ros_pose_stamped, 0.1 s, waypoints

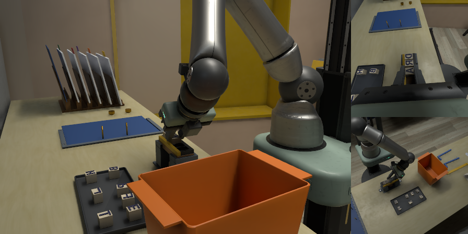R 420 1 100, 0 -71 -71, -100 0 0, 23. Camera 703 679 360, -37 -88 -28, -92 39 -2
pose: {position: {x: 0.4195, y: 0.0008, z: 0.0999}, orientation: {x: 0.653, y: -0.654, z: 0.271, w: 0.269}}
gripper: {position: 0.0228}

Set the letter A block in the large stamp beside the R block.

pose: {position: {x: 0.4196, y: 0.0007, z: 0.0998}, orientation: {x: 0.653, y: -0.655, z: 0.271, w: 0.268}}
gripper: {position: 0.0348}
